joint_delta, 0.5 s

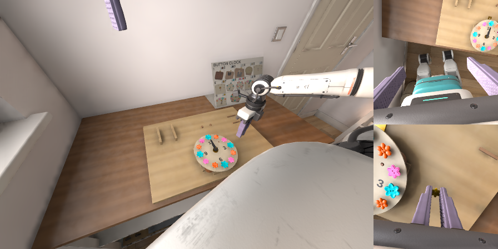R joints 40 102 -59 110 -88 69 10, 307 -517 73, 0 0 -100, 0 -100 0, 16. L joints 150 -3 -103 55 -31 112 -117, 340 -30 531, 0 0 -100, 0 -100 0, 128. Torso joints 330. Base. Camera 135 -49 542, 57 -43 -70, -60 -80 0

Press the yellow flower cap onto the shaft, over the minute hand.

R520421599653456631644493 B500500500
